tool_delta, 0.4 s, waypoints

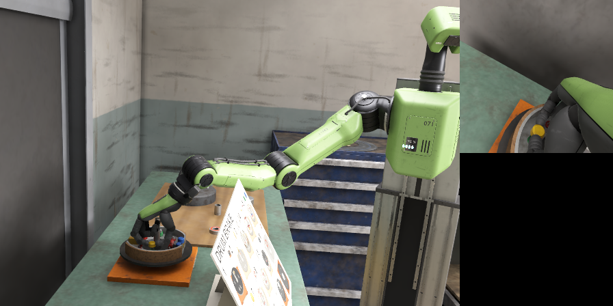R -165 482 1001, 0 99 -15, -100 0 1, 5, tips 17 32 106, 18 60 108, 6 44 68, -10 41 61. Base. Camera 1380, 1 22 97, 100 -6 0

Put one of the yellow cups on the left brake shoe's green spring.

R499499507500500500498t500501499i500497499m500500501 B500500500
